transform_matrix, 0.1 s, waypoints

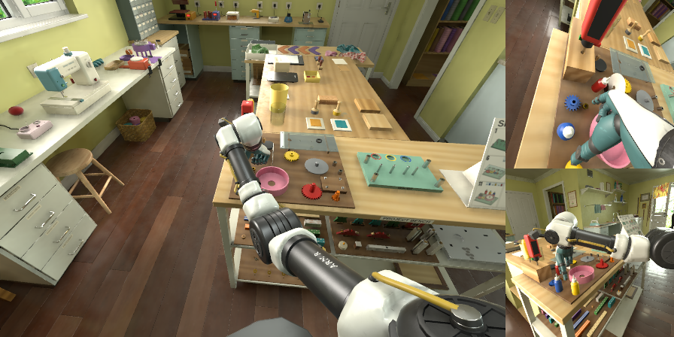R 630 -259 59, -7 25 -97, 55 -80 -25, 72, tips 15 -12 123, 15 106 124, 6 44 74, -10 40 66, -22 39 59. Base. Head -23 42. Camera 77 -35 617, 67 -29 -69, -39 -92 0
matrix: 0.829 0.554 -0.073 0.630 0.553 -0.795 0.249 -0.259 0.080 -0.247 -0.966 0.059; gripper: 0.072; thumb: 0.015 -0.012 0.123; index: 0.015 0.106 0.124; middle: 0.006 0.044 0.074; ring: -0.010 0.040 0.066; little: -0.022 0.039 0.059
base: 0.000 0.000 0.000
head: -0.399 0.740

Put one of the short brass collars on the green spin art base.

matrix: 0.761 0.648 -0.041 0.641 0.646 -0.749 0.148 -0.270 0.065 -0.140 -0.988 0.050; gripper: 0.055; thumb: 0.015 0.000 0.125; index: 0.015 0.093 0.125; middle: 0.006 0.044 0.075; little: -0.021 0.039 0.059
head: -0.395 0.735
